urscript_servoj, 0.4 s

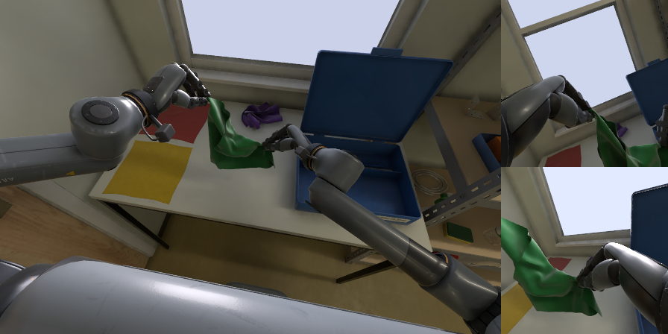R joints 16 42 -49 122 8 -35 90, 512 31 1014, 9 78 -63, 99 1 15, 0, tips 15 41 125, 23 47 124, 6 53 126, -13 47 121. L joints -31 101 8 141 -25 -30 131, 497 188 1169, 57 -36 -74, -80 -1 -61, 0, tips 17 -38 125, 24 -52 125, 6 -52 125, -13 -48 121. Torso joints 737. Base. Head 10 56. Camera 120 12 1479, 55 10 -83, 17 -99 0
servoj([0.2784, 0.7286, -0.8624, 2.1258, 0.1467, -0.6072, 1.5760]) # right
rq_move(255) # right
set_thumb([0.015, 0.041, 0.125]) # right
set_index([0.023, 0.047, 0.124]) # right
set_middle([0.006, 0.053, 0.126]) # right
set_ring([-0.013, 0.047, 0.121]) # right
servoj([-0.5459, 1.7616, 0.1351, 2.4573, -0.4287, -0.5319, 2.2912]) # left
rq_move(255) # left
set_thumb([0.017, -0.038, 0.125]) # left
set_index([0.024, -0.052, 0.125]) # left
set_middle([0.006, -0.052, 0.125]) # left
set_ring([-0.013, -0.048, 0.121]) # left
set_torso([0.737])
set_base([0.000, 0.000, 0.0000])
set_head([0.1731, 0.9781])

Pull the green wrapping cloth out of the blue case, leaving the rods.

servoj([0.2563, 0.6668, -0.8700, 2.0673, 0.1453, -0.5505, 1.5901]) # right
rq_move(254) # right
set_thumb([0.021, 0.072, 0.111]) # right
set_index([0.023, 0.034, 0.118]) # right
set_middle([0.006, 0.043, 0.121]) # right
servoj([-0.9297, 1.9104, 0.5725, 2.5089, -0.3672, -0.7507, 2.2895]) # left
set_thumb([0.021, -0.068, 0.112]) # left
set_index([0.022, -0.033, 0.117]) # left
set_middle([0.006, -0.042, 0.120]) # left
set_torso([0.735])
set_base([0.000, 0.000, -0.0005])
